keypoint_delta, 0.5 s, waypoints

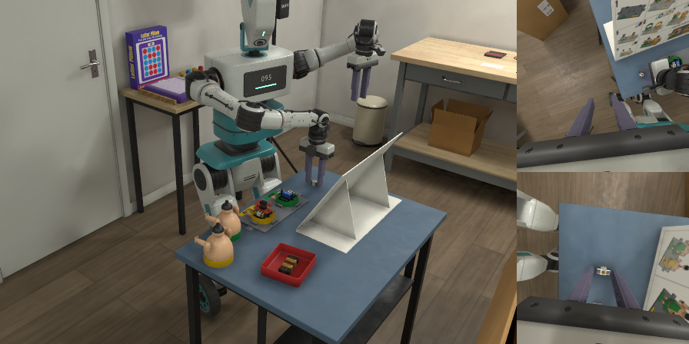R 235 956 1727, 0 100 0, 76 -1 -65, 43. L 401 665 1880, 0 100 0, -76 0 -65, 42. Base. Camera 979, 1 47 88, 100 -2 0

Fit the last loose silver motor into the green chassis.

R500500499514500489485500514 B500500500
